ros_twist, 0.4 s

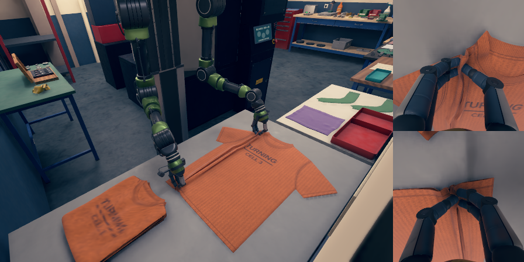R 449 -324 19, 0 0 -100, -100 0 0, 0, tips 0 -8 145, 12 5 146, -12 5 146. L 448 283 19, 0 0 -100, 100 0 0, 0, tips 0 13 144, 12 -4 146, -12 -5 146. Base. Camera 1000 -645 762, -64 51 -58, 64 77 -3

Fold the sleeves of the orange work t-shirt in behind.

right_twist: {linear: {x: 0.025, y: -0.001, z: 0.082}, angular: {x: 0.00, y: 0.00, z: 0.00}}
right_gripper: {position: 0.000}
right_thumb: {thumb_x: 0.000, thumb_y: 0.000, thumb_z: 0.000}
right_index: {index_x: 0.000, index_y: 0.000, index_z: 0.000}
right_middle: {middle_x: 0.000, middle_y: 0.000, middle_z: 0.000}
left_twist: {linear: {x: 0.027, y: 0.002, z: 0.083}, angular: {x: 0.00, y: 0.01, z: 0.00}}
left_gripper: {position: 0.000}
left_thumb: {thumb_x: 0.000, thumb_y: 0.000, thumb_z: 0.000}
left_index: {index_x: 0.000, index_y: 0.000, index_z: 0.000}
left_middle: {middle_x: 0.000, middle_y: 0.000, middle_z: 0.000}
cmd_vel: {linear: {x: 0.000, y: 0.000}, angular: {z: 0.000}}
